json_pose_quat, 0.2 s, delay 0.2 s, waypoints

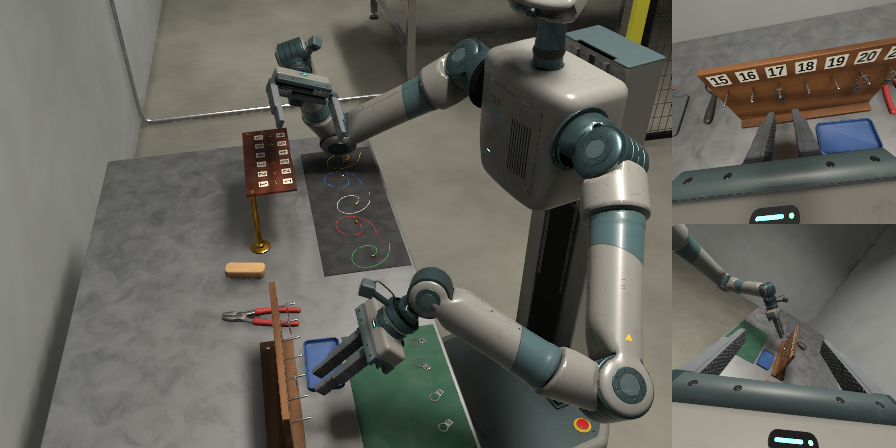R 531 -145 362, 21 95 -21, 92 -12 38, 128. L 701 296 116, 72 -19 -67, -26 -97 -1, 28. Camera 944 1062 1067, -28 -75 -60, -92 39 -5
{"right": {"position": [0.531, -0.145, 0.362], "rotation": [0.286, -0.497, -0.600, -0.558], "gripper": 0.128}, "left": {"position": [0.701, 0.296, 0.116], "rotation": [0.049, 0.906, -0.119, 0.402], "gripper": 0.028}}

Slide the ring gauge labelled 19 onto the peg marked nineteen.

{"left": {"position": [0.730, 0.288, 0.106], "rotation": [0.056, 0.905, -0.118, 0.406]}}
